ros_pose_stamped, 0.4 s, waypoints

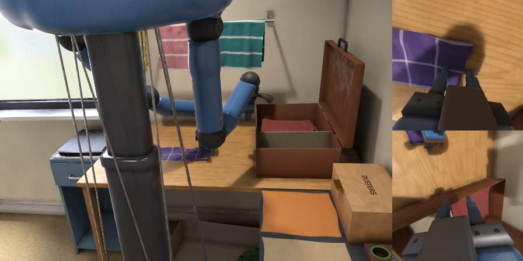R 465 -326 981, 53 8 -84, 85 1 53, 41. L 489 -123 779, 4 2 -100, -1 -100 -2, 44. Base. Camera -981 -388 1516, 90 19 -38, 17 -98 -8
right_pose: {position: {x: 0.4654, y: -0.3259, z: 0.9806}, orientation: {x: 0.668, y: 0.690, z: 0.220, w: 0.171}}
right_gripper: {position: 0.0409}
left_pose: {position: {x: 0.4888, y: -0.1235, z: 0.7787}, orientation: {x: -1.000, y: 0.004, z: -0.018, w: 0.008}}
left_gripper: {position: 0.0440}
base: {forward: 0.0000, left: 0.0000, turn_left: 0.000}

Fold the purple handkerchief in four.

right_pose: {position: {x: 0.4652, y: -0.3257, z: 0.9808}, orientation: {x: 0.668, y: 0.690, z: 0.220, w: 0.171}}
left_pose: {position: {x: 0.4886, y: -0.1234, z: 0.7725}, orientation: {x: -1.000, y: 0.004, z: -0.017, w: 0.009}}
base: {forward: 0.0001, left: 0.0001, turn_left: 0.000}
